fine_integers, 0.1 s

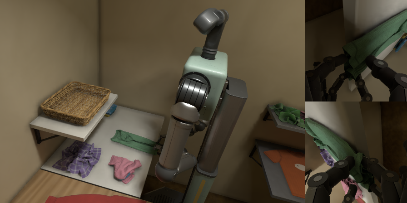R 211 -123 817, 77 29 -57, -62 11 -78, 0, tips 0 -10 146, 23 77 145, 0 8 148, -23 79 145. L 202 -38 823, 67 -40 -62, 69 5 72, 28, tips 0 24 145, 23 -93 137, 0 -22 146, -23 -93 136. Base. Camera 49 944 1833, 20 -82 -53, -94 -31 13
21126,-12318,81723,-15976,15432,-4936,0,0,-975,14587,2303,7732,14513,0,794,14829,-2303,7852,14459,20234,-3775,82317,16985,14944,3334,2777,0,2368,14507,2303,-9317,13704,0,-2179,14630,-2303,-9340,13640,0,0,0

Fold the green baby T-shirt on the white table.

21126,-12318,81725,-15972,15433,-4936,0,0,2083,12716,2303,7782,14501,0,-3701,11450,-2303,7866,14439,20008,-3677,82467,16986,14940,3332,6288,0,4070,14497,2303,-10143,12987,0,-3885,14651,-2303,-10229,12892,0,-14,0
